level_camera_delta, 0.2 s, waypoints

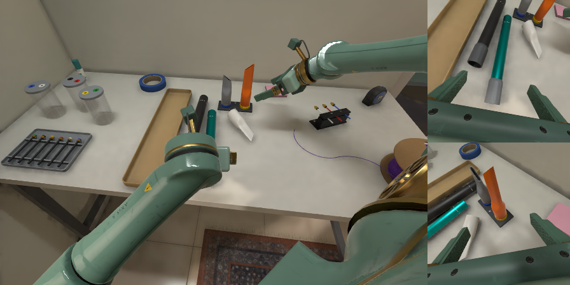R 177 374 594, -59 67 45, 60 -2 80, 109. L -19 389 320, 5 74 67, 100 -3 -4, 110. Camera 488, 0 73 68, 100 0 0

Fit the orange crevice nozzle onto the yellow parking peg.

R503500500500500500501 L501500500500500500500
